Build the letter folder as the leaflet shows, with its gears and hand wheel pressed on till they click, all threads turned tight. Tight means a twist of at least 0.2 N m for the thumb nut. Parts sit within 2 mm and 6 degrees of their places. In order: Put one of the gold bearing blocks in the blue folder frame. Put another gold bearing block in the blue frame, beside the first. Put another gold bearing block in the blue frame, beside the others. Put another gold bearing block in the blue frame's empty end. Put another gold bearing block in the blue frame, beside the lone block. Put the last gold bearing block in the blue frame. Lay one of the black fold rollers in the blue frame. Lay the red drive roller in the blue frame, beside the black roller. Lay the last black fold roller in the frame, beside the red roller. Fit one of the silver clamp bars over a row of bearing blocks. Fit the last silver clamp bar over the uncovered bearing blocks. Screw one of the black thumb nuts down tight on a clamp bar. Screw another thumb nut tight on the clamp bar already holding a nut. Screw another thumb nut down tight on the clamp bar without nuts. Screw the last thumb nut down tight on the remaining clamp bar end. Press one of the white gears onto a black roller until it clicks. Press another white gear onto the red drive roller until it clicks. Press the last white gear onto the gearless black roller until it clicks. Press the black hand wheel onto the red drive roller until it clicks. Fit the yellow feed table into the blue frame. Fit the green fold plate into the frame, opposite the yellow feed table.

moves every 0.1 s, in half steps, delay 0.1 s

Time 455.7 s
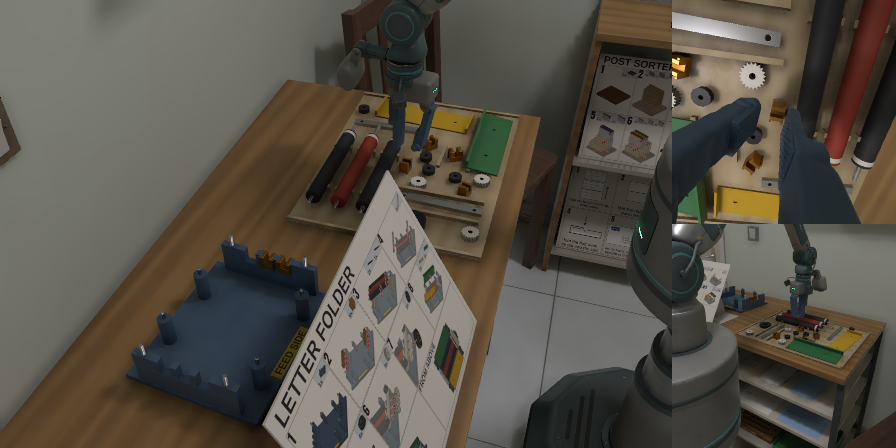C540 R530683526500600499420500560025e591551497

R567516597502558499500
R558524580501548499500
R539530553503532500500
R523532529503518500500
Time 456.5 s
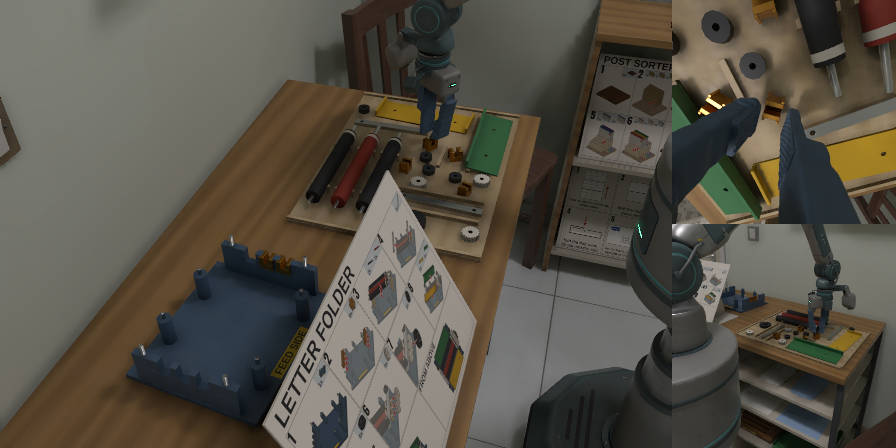C540 R542691545500600499448501586025e594555509

hold
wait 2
R499498494
hold
hold
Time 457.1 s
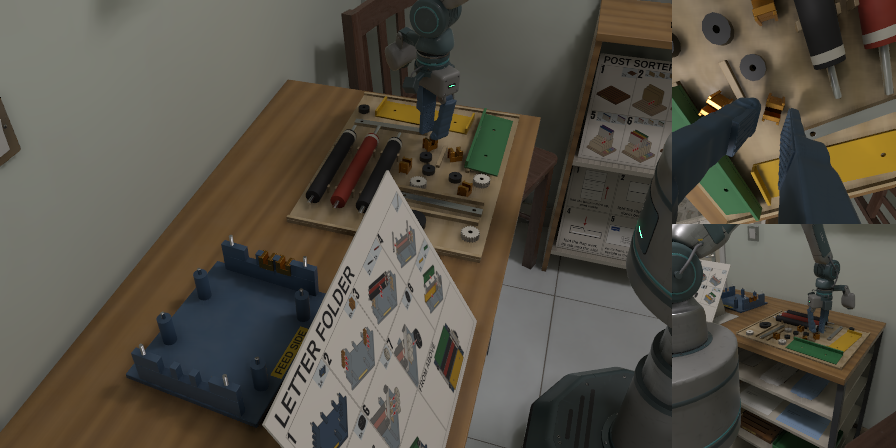C540 R542691544500600500448500585025e594555509

R501498498
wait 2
R501512498
R502526497
R502534497
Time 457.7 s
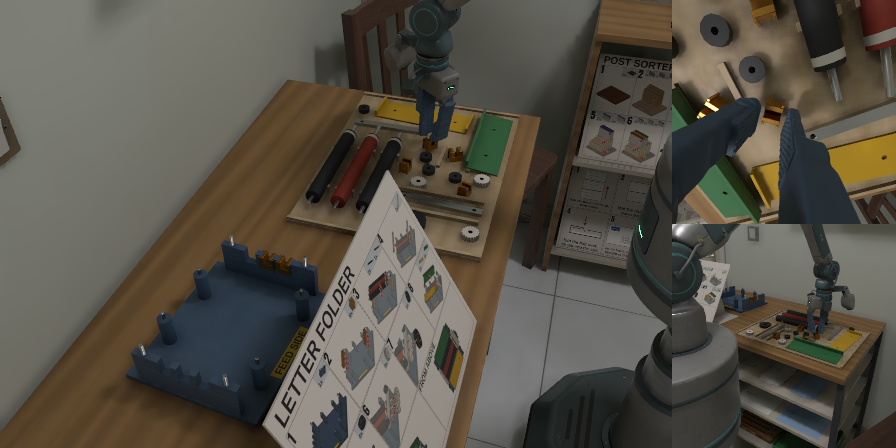C540 R542693544500600500448501585025e594556509

R501526498502498501500
R501516498
hold
hold
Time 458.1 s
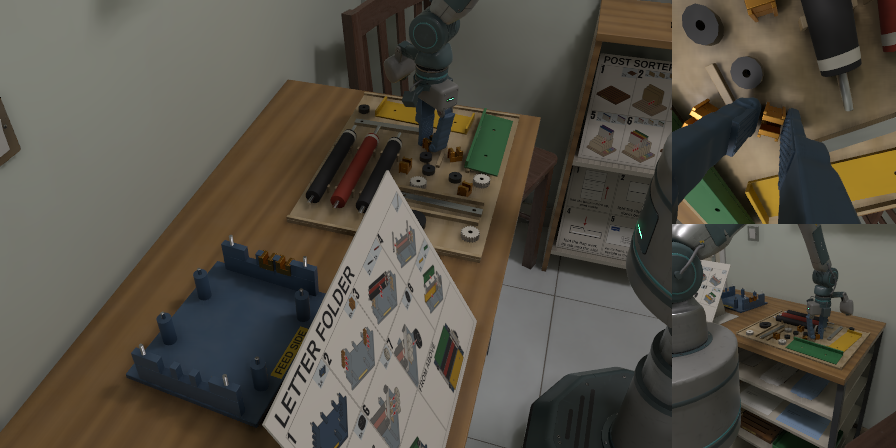C540 R542698544500600500447500585025e591559510

hold
hold
R501496498500500500484
hold
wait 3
